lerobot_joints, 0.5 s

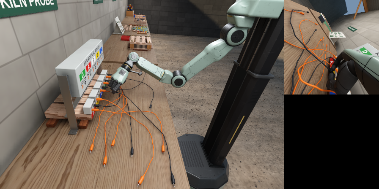R joints 6 34 83 47 -84 -81, 765 95 92, 44 14 -89, 19 95 24, 1, tips 22 42 129, 24 69 131, 8 54 76, -13 52 67. Torso joints 610. Base. Camera 614 939 622, -3 -85 -53, -100 0 6
{"j1.pos": 5.8, "j2.pos": 33.6, "j3.pos": 82.6, "j4.pos": 46.9, "j5.pos": -83.8, "j6.pos": -81.1, "grip.pos": 1, "thumb_x.pos": 22.1, "thumb_y.pos": 42.0, "thumb_z.pos": 128.7, "index_x.pos": 24.4, "index_y.pos": 69.5, "index_z.pos": 130.9, "middle_x.pos": 8.3, "middle_y.pos": 54.2, "middle_z.pos": 76.0, "ring_x.pos": -13.3, "ring_y.pos": 51.6, "ring_z.pos": 67.1, "t1.pos": 610.3, "forward.pos": 0.0, "left.pos": 0.0, "turn_left.pos": 0.0}

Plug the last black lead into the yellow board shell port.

{"j1.pos": 5.0, "j2.pos": 45.1, "j3.pos": 57.6, "j4.pos": 54.5, "j5.pos": -81.4, "j6.pos": -98.4, "grip.pos": 0, "thumb_x.pos": 23.4, "thumb_y.pos": 51.3, "thumb_z.pos": 123.8, "index_x.pos": 26.4, "index_y.pos": 60.0, "index_z.pos": 125.5, "middle_x.pos": 8.3, "middle_y.pos": 54.3, "middle_z.pos": 76.0, "ring_x.pos": -13.2, "ring_y.pos": 50.9, "ring_z.pos": 67.5, "t1.pos": 610.3, "forward.pos": 0.2, "left.pos": 0.0, "turn_left.pos": 0.0}
